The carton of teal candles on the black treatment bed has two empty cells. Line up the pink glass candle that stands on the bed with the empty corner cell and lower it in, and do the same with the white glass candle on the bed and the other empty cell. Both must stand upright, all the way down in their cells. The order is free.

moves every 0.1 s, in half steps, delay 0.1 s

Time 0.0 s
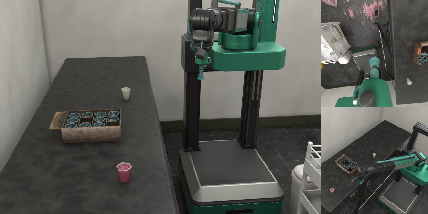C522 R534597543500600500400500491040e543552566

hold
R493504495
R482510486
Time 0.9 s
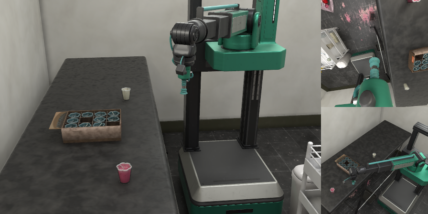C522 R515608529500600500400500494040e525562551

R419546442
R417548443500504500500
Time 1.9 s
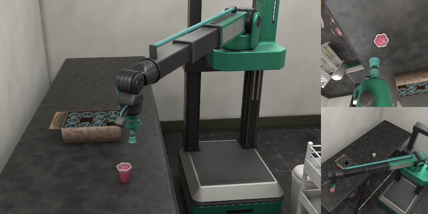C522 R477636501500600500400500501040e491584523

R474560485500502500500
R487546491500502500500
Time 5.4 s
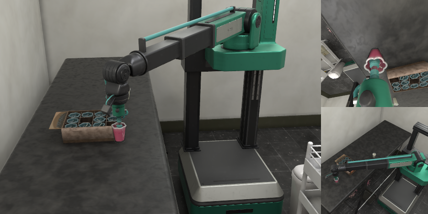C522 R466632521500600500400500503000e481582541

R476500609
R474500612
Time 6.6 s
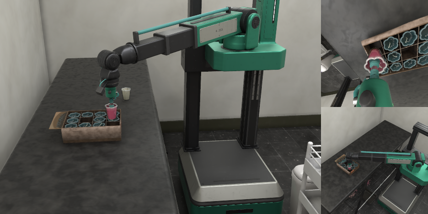C522 R453637575500600500400500503000e472587591

R502516502
R502534504
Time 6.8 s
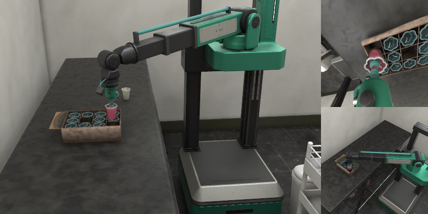C522 R453637575500600500400500503000e472587591

R502546504
R502550502
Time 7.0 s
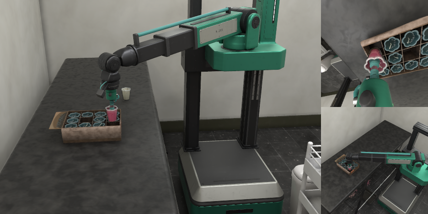C522 R454641575500600500400500503000e473590591

R500552500
R500546500
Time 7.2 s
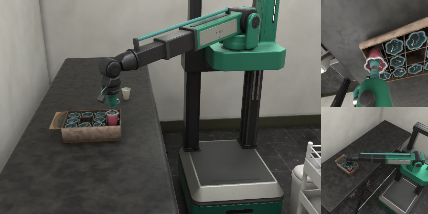C522 R454646576500600500400500503000e473594591

R500536500
R500528500
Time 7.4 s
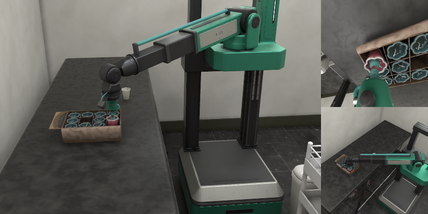C522 R454651576500600500400500503000e473599591

R500522500
R500520500500500500530
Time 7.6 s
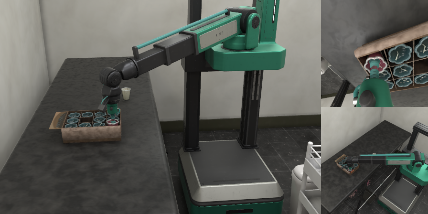C522 R454655576500600500400500503000e473603591

R500512500
hold
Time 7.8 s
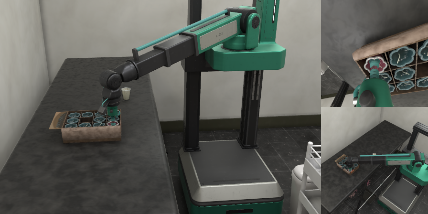C522 R454657576500600500400500503000e473604591

hold
hold
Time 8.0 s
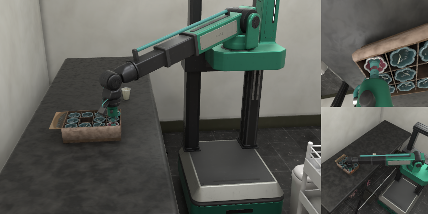C522 R454657576500600500400500503040e473604591

hold
hold
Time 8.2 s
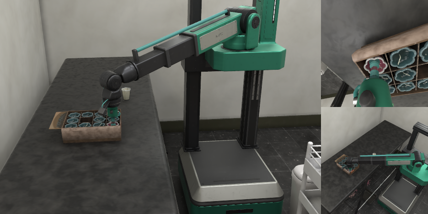C522 R454657576500600500400500503040e473604591

hold
R500484500
R500466500
